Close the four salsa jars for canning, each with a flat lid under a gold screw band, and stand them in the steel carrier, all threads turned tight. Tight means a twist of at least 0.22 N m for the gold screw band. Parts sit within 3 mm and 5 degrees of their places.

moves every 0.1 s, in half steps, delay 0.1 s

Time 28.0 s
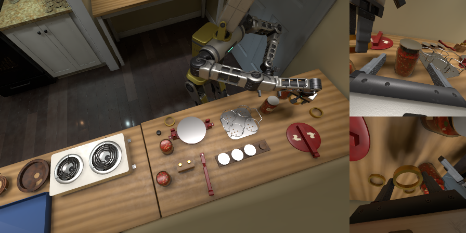C563 R665727390517596524419500558074e585674388 L630734394494521402400500506110e657710515

R468418552500442500500
R455434544500448500500
R441450531503450500500e471462447
R426472520503450500500
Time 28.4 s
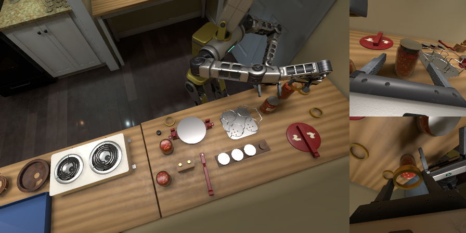C563 R657710401506596528402501518074e581665383 L630734394494521402400500506110e657710515

R412490510501450502500
R409500481501448502500
R412506447500446500500e445504431
R428516421500448500500e451510444
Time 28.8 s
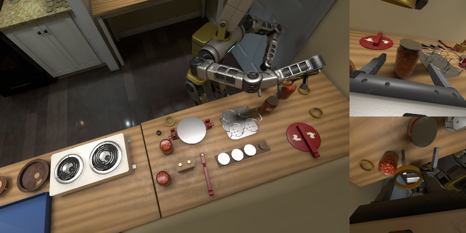C563 R638708399494596528402501478074e570664367 L630734394494521402400500506110e657710515

R450522408501454502500e469510466
R474530428500468503500e486516483
R489532464498482501500e497518492
R498524490500490500500
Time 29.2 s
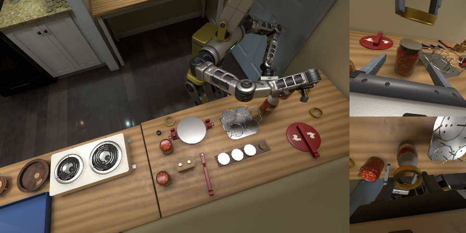C563 R629713383485595526413500450074e566667361 L630734394494521402400500506110e657710515

hold
hold
hold
hold
L498506487
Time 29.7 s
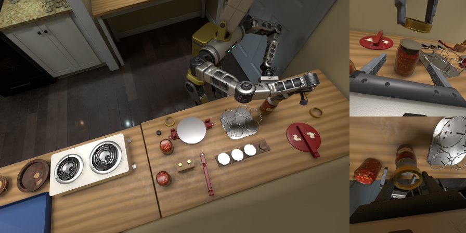C563 R629715383485595525415500448074e566668361 L630734394494521402400500506110e657710515

L498514472
L498522455
L496526445
L494522446
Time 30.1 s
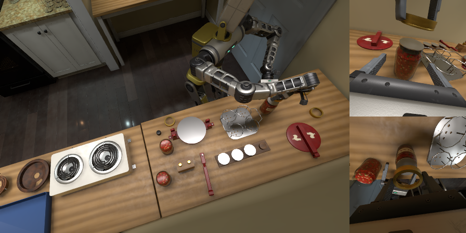C563 R629715383485595525415500448074e566667361 L630737388494521402400500506110e656713509

L497514453
L500508468
R500502500 L500504483
R500508500
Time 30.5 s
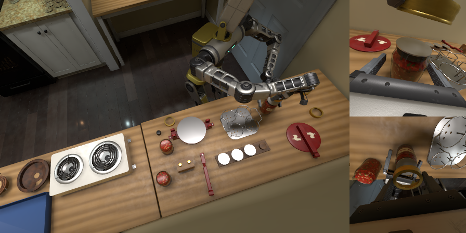C563 R629715383485595525415500448074e566668361 L629740378494521402400500506110e656717498

R500516500 L499498498499500498460
R500528500 L500498500499500498460
R502538499 L500500500500500500460
R500542497 L500500500501500502479
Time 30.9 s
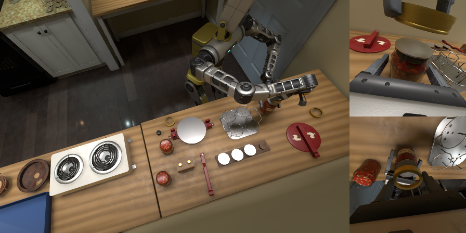C563 R629720383485595526415500448074e566671361 L629740377494520402400500506077e655717498

R500536500
R500524500
R500514500 L500502500500500500500
hold
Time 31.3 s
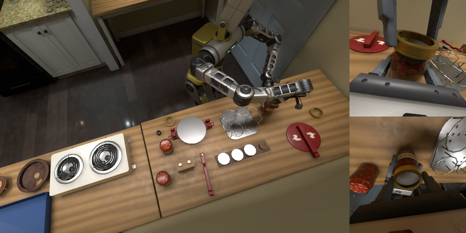C563 R629726382485595525415500448074e566674361 L629740377494521402400500506078e655717498

hold
hold
R500504500
R500508500499504498500
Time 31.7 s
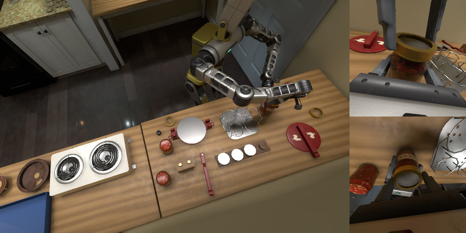C563 R629727383485595526415500448074e566674360 L629740377494521402400501506078e655717498

R502506499498522501500e487498492
R502504499500544500500
R500504500500572500500e462496470
R502504499500592500500
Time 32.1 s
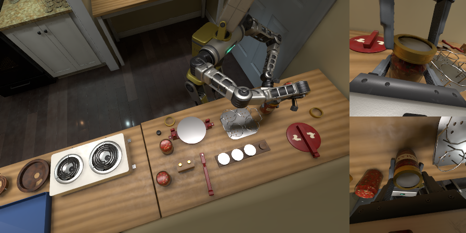C563 R629727383492596528405500470074e563674358 L629740377494521402400501506078e655717498

R502504499500600500500e457488469
R502504499500602500500
R502504499500602500500
R502504499500602500500e468476486
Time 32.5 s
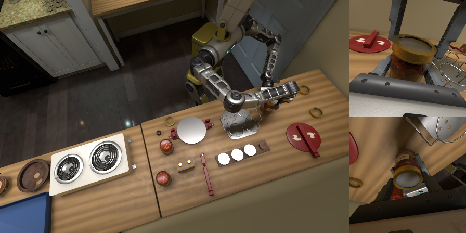C563 R629728383513596526411500545074e553672351 L629740377494521402400501506078e655717498

R503504498500604500500
R503504498501602502500e491466501
R503504498500602500500
R503504498500602500500
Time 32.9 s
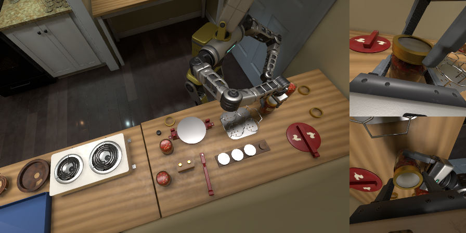C563 R629728383529596506478500598074e548663350 L629740377494520402400500506078e655717498

R503504498501602502500e526466523
R503504498500604500500
R503504498500604500500
R502504496500602500500e544484535
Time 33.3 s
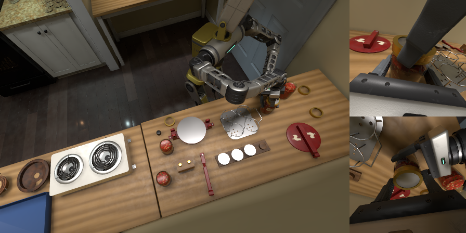C563 R629728383525596484554500584074e555657356 L629740377494520402400500506078e655717498

R502504496500602500500
R502504496500604500500e543494538
R502504496500604500500
R500504497499602498500
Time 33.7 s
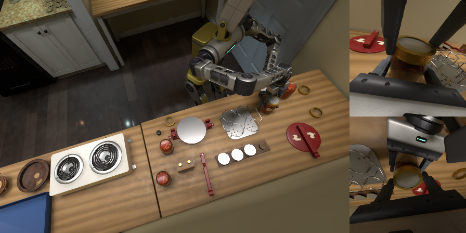C563 R629728383506596472598501522074e565655365 L629740377494520402400500506078e655717498

R500504497499602498500e536508534
R500504497500602500500
R500504497499602498500
R500504497499600498500e522516521
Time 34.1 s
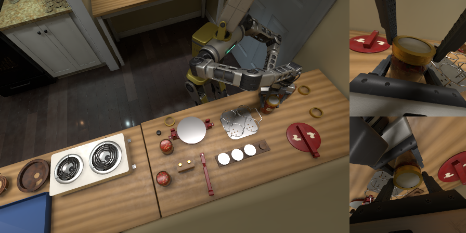C563 R629728383487596474589501455074e571657370 L629740377494520402400500506078e655717498

R500504497499582498500
R500504497499558498500
R500504497500530500500
hold
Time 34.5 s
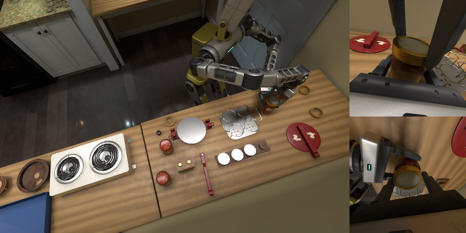C563 R629728383475596485552501415074e574661373 L629740377494520402400500506078e655717498

hold
R500504497498500501515
hold
hold
